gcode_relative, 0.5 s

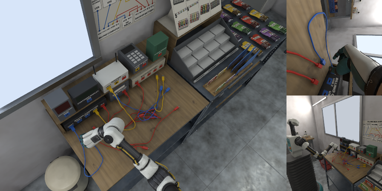R 627 -252 885, 70 -4 -71, 6 100 0, 16, tips 15 25 125, 15 69 126, 6 43 74, -10 40 66, -21 39 60. Base. Camera 212 -91 1967, 25 -44 -86, -82 -57 5

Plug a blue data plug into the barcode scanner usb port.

G91 G1 X-0.1 Y-0.4 Z-3.2 A0.0 B0.0 C0.0 S16.1
